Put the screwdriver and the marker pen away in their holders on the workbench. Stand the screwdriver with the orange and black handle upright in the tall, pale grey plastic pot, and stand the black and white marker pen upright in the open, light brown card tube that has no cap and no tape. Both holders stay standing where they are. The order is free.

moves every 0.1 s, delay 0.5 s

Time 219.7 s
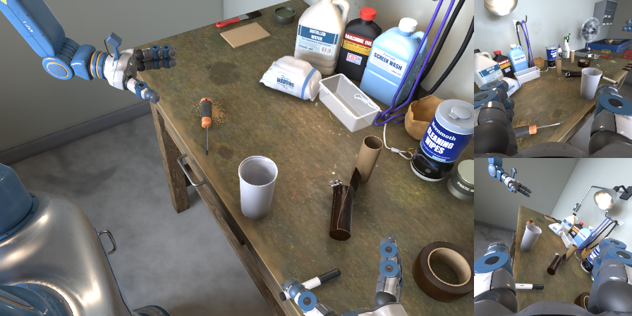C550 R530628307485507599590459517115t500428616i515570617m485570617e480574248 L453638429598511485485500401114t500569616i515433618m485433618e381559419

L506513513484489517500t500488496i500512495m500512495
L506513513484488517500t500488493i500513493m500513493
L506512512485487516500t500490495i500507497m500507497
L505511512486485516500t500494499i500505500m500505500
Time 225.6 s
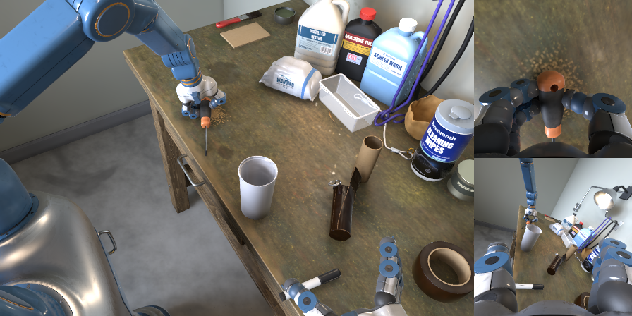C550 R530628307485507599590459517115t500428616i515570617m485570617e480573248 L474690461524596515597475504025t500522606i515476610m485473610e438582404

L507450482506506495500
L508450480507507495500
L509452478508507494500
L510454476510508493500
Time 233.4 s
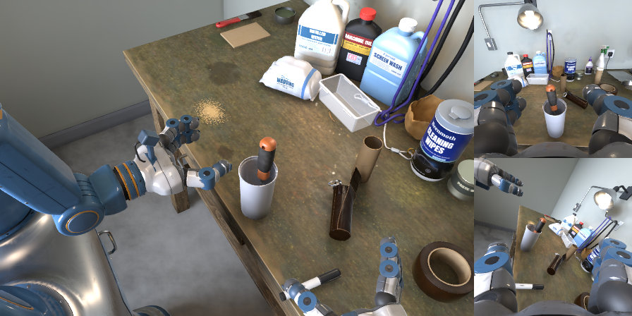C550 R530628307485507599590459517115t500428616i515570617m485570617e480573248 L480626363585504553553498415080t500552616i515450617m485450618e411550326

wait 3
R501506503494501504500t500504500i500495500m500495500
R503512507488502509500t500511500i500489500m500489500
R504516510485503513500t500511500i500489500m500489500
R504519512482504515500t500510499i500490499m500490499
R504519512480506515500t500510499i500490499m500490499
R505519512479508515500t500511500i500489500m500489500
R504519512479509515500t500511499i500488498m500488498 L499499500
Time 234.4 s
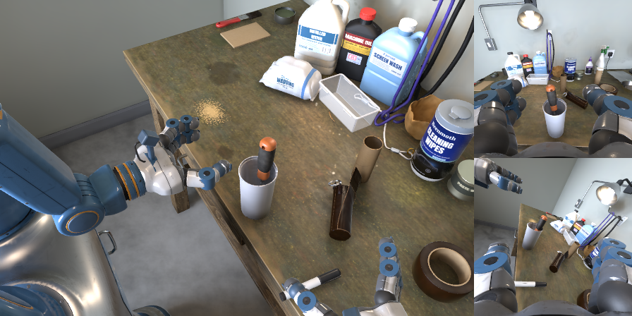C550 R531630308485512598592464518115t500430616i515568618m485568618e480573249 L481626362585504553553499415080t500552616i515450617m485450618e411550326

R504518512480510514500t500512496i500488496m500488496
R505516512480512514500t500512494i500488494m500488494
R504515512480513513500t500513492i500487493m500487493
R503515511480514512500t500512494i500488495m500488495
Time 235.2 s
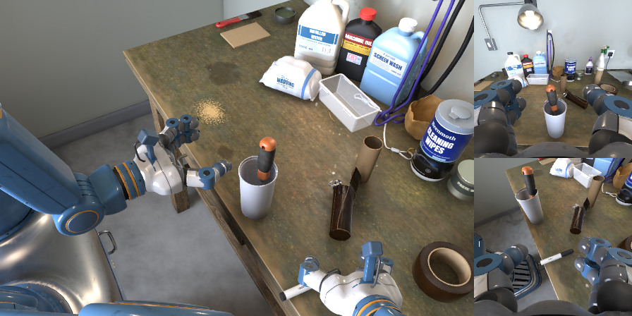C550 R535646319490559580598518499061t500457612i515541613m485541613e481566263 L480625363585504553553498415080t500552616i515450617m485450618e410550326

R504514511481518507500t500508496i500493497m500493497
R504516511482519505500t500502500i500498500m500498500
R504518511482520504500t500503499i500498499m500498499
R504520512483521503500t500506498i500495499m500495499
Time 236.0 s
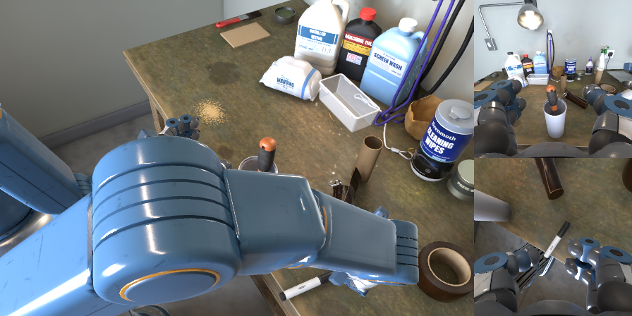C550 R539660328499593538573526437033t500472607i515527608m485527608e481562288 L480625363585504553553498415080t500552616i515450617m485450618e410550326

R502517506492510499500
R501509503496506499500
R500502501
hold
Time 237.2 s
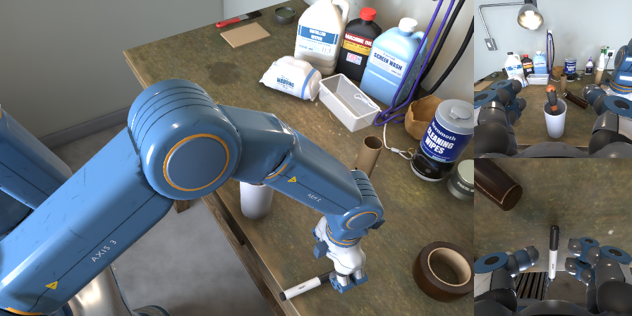C550 R542679336507600503538500408034t500471608i515527609m485527609e481574320 L480625363585504553553498415080t500552616i515450617m485450618e410550326

R500509500
R500504500
hold
hold
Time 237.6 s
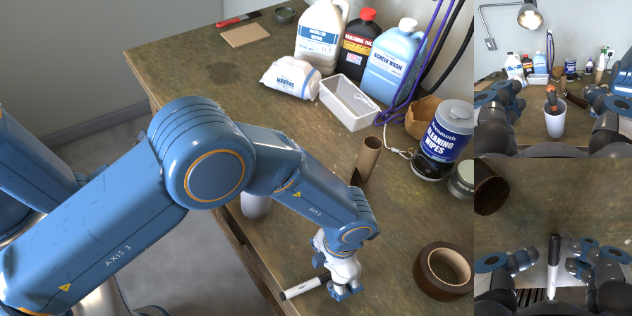C550 R543689336507600503538500408034t500471608i515527609m485527609e484580321 L480625363585504553553498415080t500552616i515450617m485450618e410550326

hold
Rt500504501i500495500m500495500
hold
R500501499499500500500t500505500i500495500m500495500
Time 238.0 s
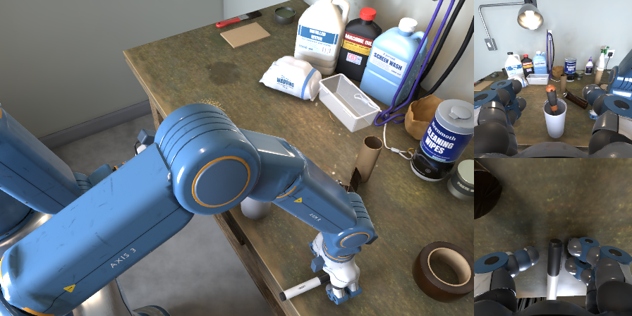C550 R543692336507600503538500408034t500471607i515527609m485527609e486584322 L480625363585504553553498415080t500552616i515450617m485450618e410550326

Rt500505500i500495500m500495500
Rt500505500i500495500m500495500
Rt500505500i500495500m500495500
Rt500505501i500495500m500495500
Rt500505501i500495500m500494500
Rt500502498i500498498m500497498
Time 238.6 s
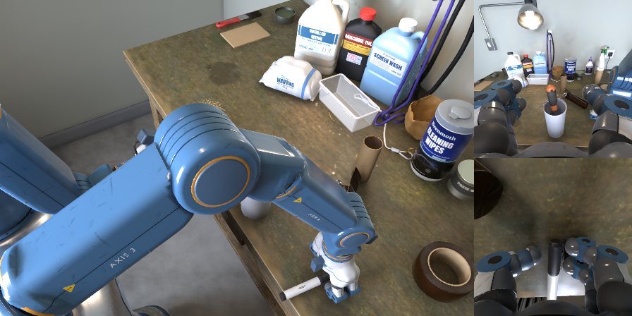C550 R543692336507600503538501408028t500474608i515524610m485524610e486584322 L480625363585504553553498415080t500552616i515450617m485450618e411550326

Rt500507494i500493495m500493495
Rt500512489i500489491m500489491
Rt500514488i500488491m500488491
Rt500514490i500488492
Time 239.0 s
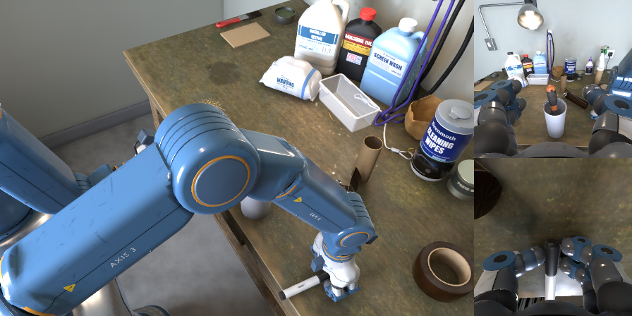C550 R543692336506600503538500408017t500480608i515519610m485519610e486584322 L480625363585504553553498415080t500552616i515450617m485450618e411550326

Rt500513491m500488492
hold
hold
hold
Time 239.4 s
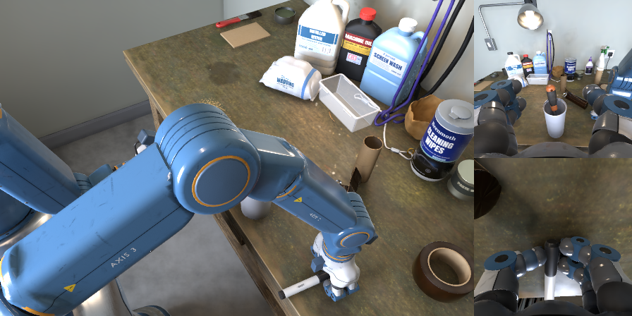C550 R543693336506600503538500408014t500481607i515517609m485517609e486584322 L481626363585504553553498415080t500552616i515450617m485450618e411550326

hold
R499492500
R499482500501500500500
R497472501502500499500
R493465501503499497500
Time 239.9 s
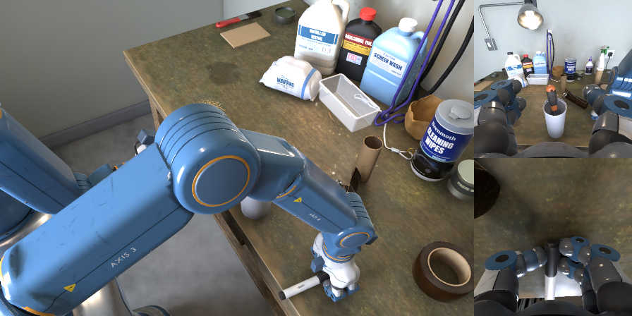C550 R543693336507600502538500408013t500482606i515517609m485517609e486584322 L480625363585504553553498415080t500552616i515450617m485450618e410550326

R489457502505497495500
R485451503507496494500
R482448503509496493500
R481449504510496491500
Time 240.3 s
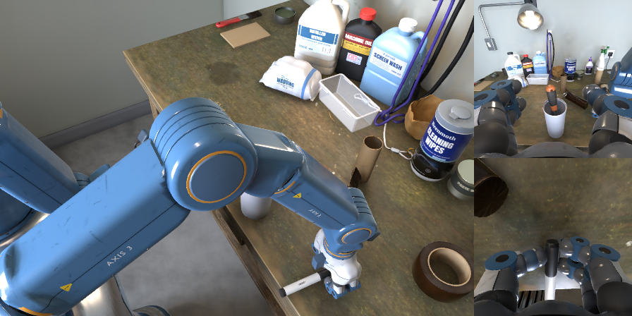C550 R543687336507600503538501408013t500481607i515517609m485517609e485581321 L481625363585504553553498415080t500552616i515450617m485450618e410550326

R484451510512495489500
R490454516513494487500
R498460522514494485500
R505466526515494484500
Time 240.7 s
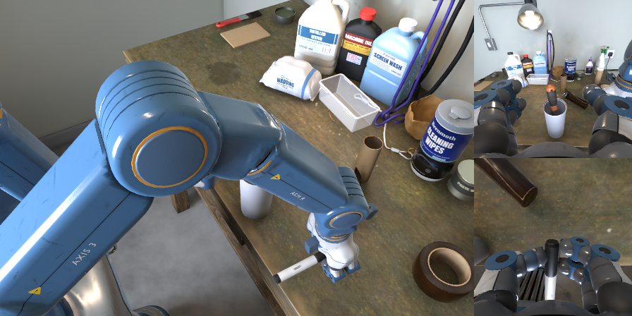C550 R538670337514598511542504409013t500481607i515517609m485517609e476565315 L481625363585504553553498415080t500552616i515450617m485450618e411550326

R509474527514494485500
R512480527512495486500
R514484527511495487500
R516485529512496486500
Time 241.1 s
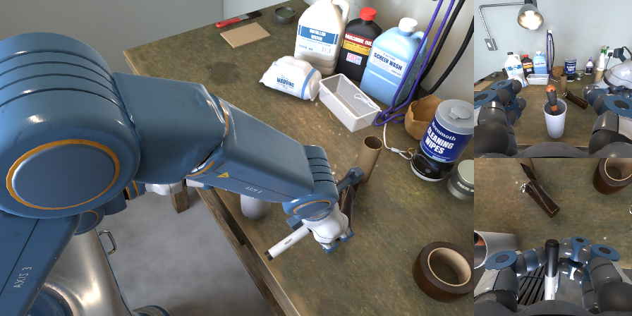C550 R531646342532589533551513415013t500482607i515517609m485517609e463549299 L480625363585504553553498415080t500552616i515450617m485450618e411550326

R519487530512496485500
R523489534512496484500
R526490538513496483500
R529493540514497483500e538543504
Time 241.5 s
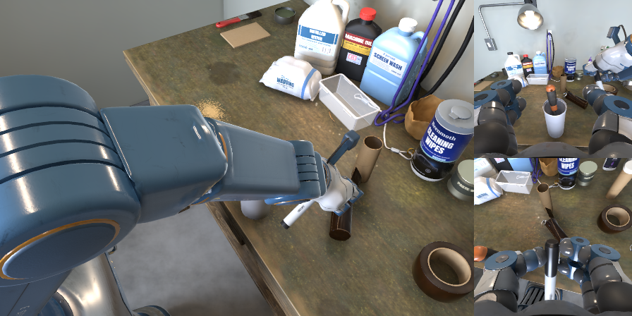C550 R536635355547572551562515423013t500481607i515517609m485517609e464548287 L480625363585504553553498415080t500552616i515450617m485450618e410550326

R531497541514498484500
R532501542512498484500
R534503541511498484500
R532505538510498486500
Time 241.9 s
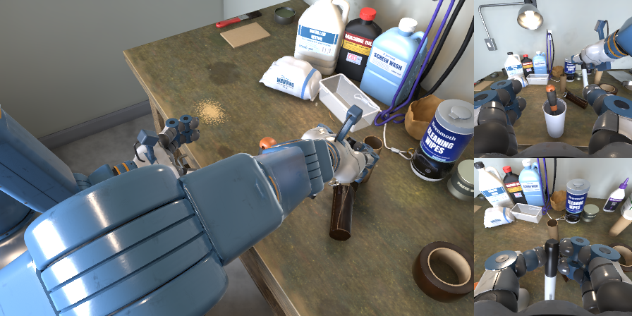C550 R544631366557553563569512428013t500481607i515517609m485517609e477558279 L480625362585504553553498415080t500552616i515450617m485450618e410550326

R529507534509499488500
R524507528507500490500
R518508521505500493500
R510506511503500496500
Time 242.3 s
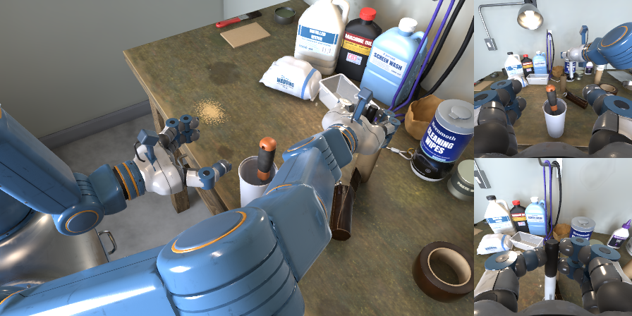C550 R560628387564521574574506433013t500481607i515517609m485517609e493578284 L480625363585504553553498415080t500552616i515450617m485450618e410550326

hold
hold
hold
hold
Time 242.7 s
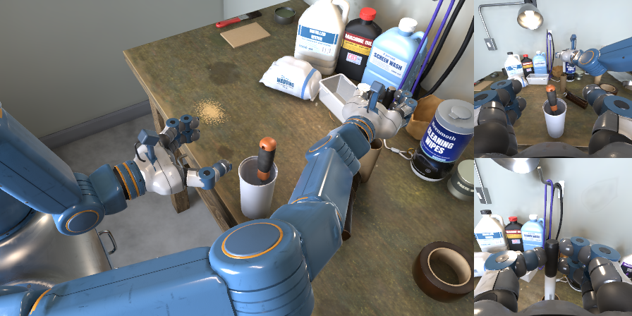C550 R572630400565501576576500435013t500481607i515517609m485517609e501601295 L481625363585504553553498415080t500552616i515450617m485450618e410550326

R500501501
R500504500501500500500
R500511499502500498500
R501519498502500497500
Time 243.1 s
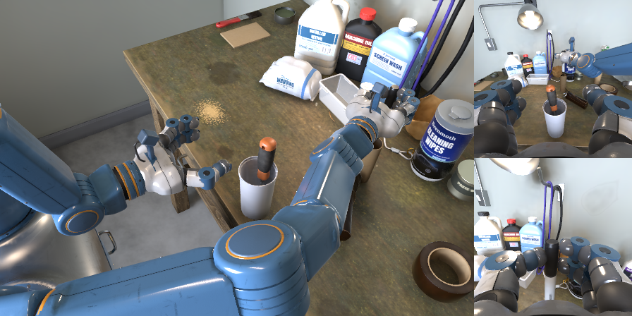C550 R574631402565498576576499435013t500481607i515517609m485517609e501606298 L480625363585504553553498415080t500552616i515450617m485450618e410550326

R501525498
R500528498
R498529498
R498528498
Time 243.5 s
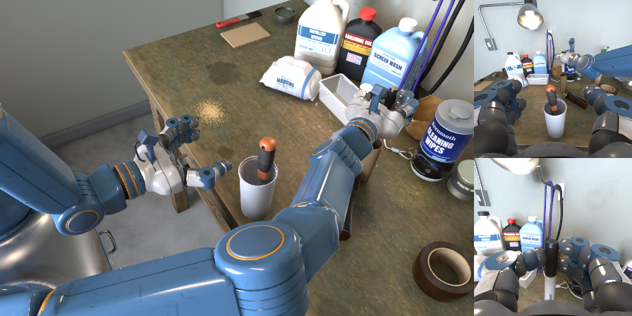C550 R574633402565497576576500435013t500482607i515517609m485517609e501607298 L480625363585504553553498415080t500552616i515450617m485450618e410550326

R499526498
R499523499
R499517499
R499510499
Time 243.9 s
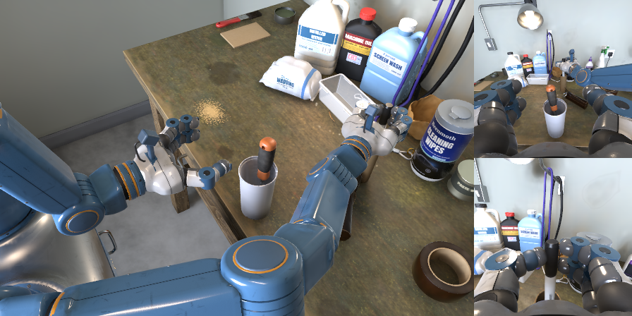C550 R574643401565495576576499435013t500481607i515517609m485517609e502617299 L481625363585504553553498415080t500552616i515450617m485450618e410550326

R499504500
hold
hold
hold
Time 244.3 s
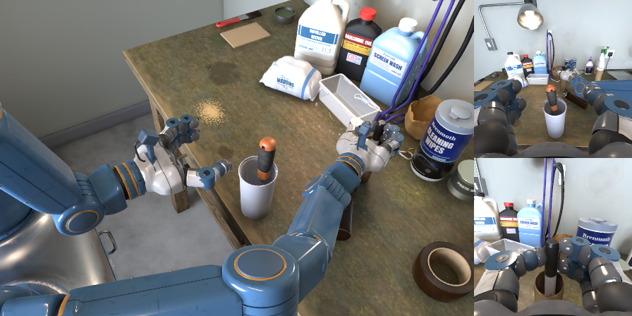C550 R574655401565495576576499435013t500481607i515517609m485517609e501625300 L481625363585504553553498415080t500552616i515450617m485450618e410550326

hold
hold
R500499499
hold
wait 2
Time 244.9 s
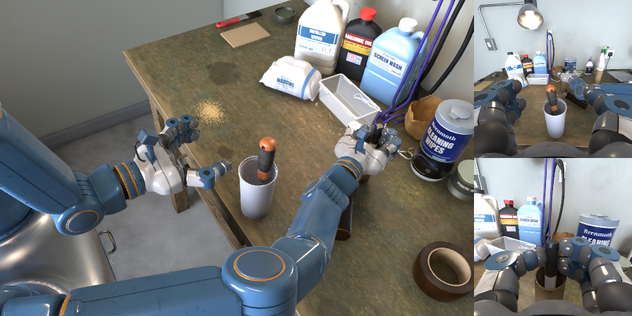C550 R573657401565495576576499435013t500481607i515517609m485517609e501627300 L480625363585504553553498415080t500552616i515450617m485450618e410550326

Rt500507495i500493496m500493495
Rt500501500i500499500m500499500
Rt500499500i500501500m500501500
Rt500499500i500501500m500501500
Rt500498499i500502499m500502499
Rt500498499i500503499m500502499
Rt500495500i500506500m500506500
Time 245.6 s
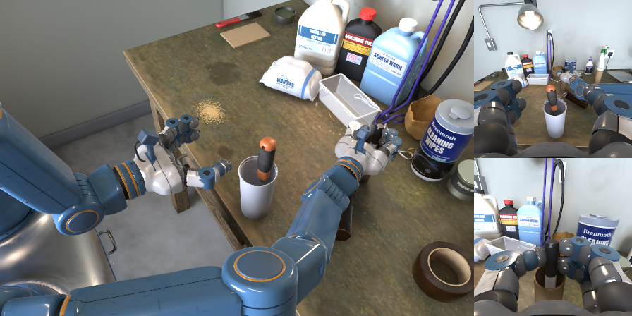C550 R574657401565495576576499435014t500481607i515517609m485517609e501627300 L480625363585504553553498415080t500552616i515450617m485450618e410550326

Rt500495500
Rt500497501
Rm500502500
R498496498t500497501i500503500m500503500
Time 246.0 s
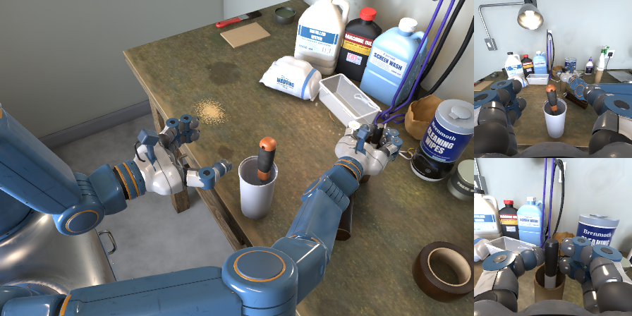C550 R574657401565495576576499435018t500479607i515519609m485519609e501627300 L480625363585504553553498415080t500552616i515450617m485450618e410550326

R495488495m500502500
R492480491t500495500i500505500m500505500
R489473487
R487468483t500496500i500504500m500504500
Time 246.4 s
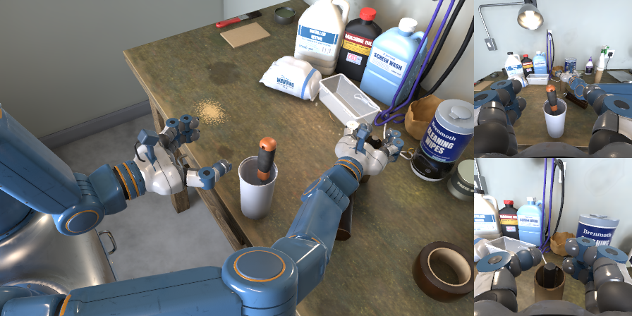C550 R574657401565495576576499435027t500474607i515524609m485524609e501627300 L480625363585504553553498415080t500552616i515450617m485450618e410550326

R484464481t500492501i500508501m500508501
R484464481t500487505i500513505m500513505
R484467482t500485507i500516507m500516507
R486472484t500484507i500514506m500514506
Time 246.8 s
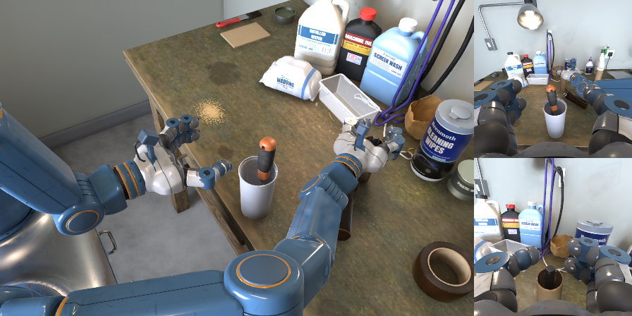C550 R571651398565495576576499435034t500471608i515527609m485527609e502622296 L481625363585504553553498415080t500552616i515450617m485450618e410550326

R489478487i500511504m500511504
R493485491i500507502m500507502
R497493496
R499498499
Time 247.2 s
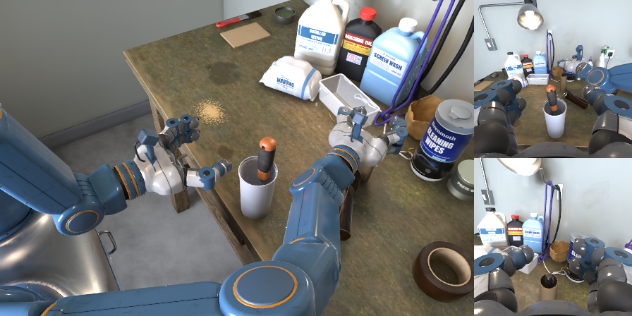C550 R564636390565495575576499434052t500462611i515536612m485536612e502607285 L480625363585504553553498415080t500552616i515450617m485450618e411550326

hold
hold
hold
R500500500
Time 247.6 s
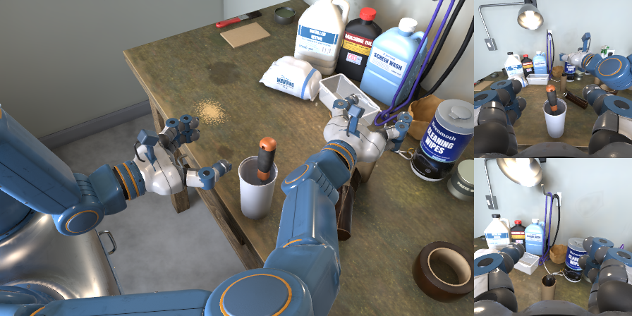C550 R560627385565495576576499435077t500449616i515549617m485549617e500596278 L480625363585504553553498415080t500552616i515450617m485450618e411550326

hold
hold
hold
hold
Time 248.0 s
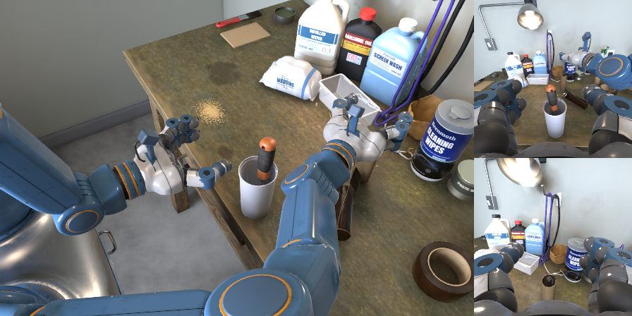C550 R559627385565495576576499435079t500449616i515550618m485550618e500596278 L480625363585504553553498415080t500552616i515450617m485450618e410550326

hold
hold
hold
hold
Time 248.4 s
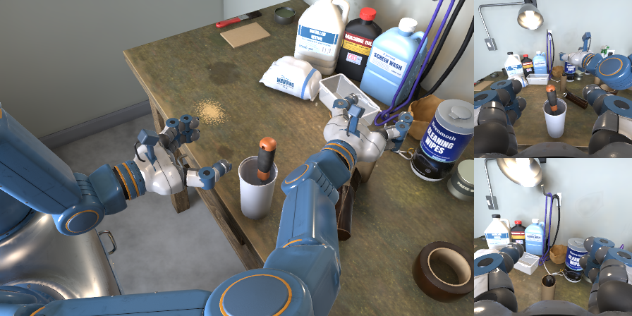C550 R560627385565495576576499435079t500449616i515550618m485550618e500596278 L480625363585504553553498415080t500552616i515450617m485450618e410550326

hold
hold
hold
hold
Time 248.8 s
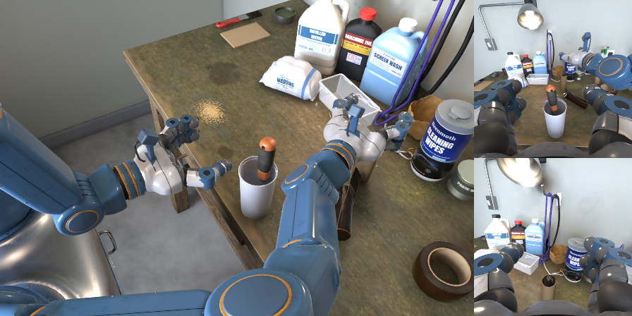C550 R560627385565495576576499435079t500449616i515550618m485550618e500596278 L480625363585504553553498415080t500552616i515450617m485450618e410550326

hold
hold
hold
hold
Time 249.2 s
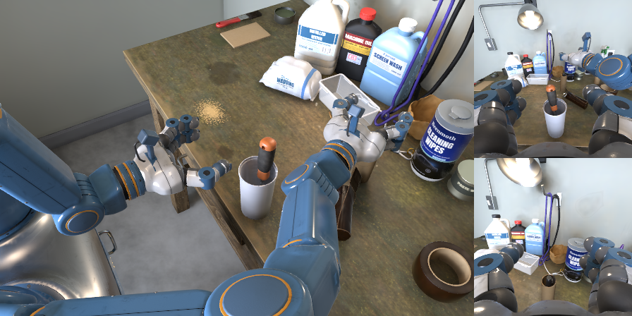C550 R560627385565495576576499435079t500449616i515550618m485550618e500596278 L480625363585504553553498415080t500552616i515450617m485450618e410550326

done
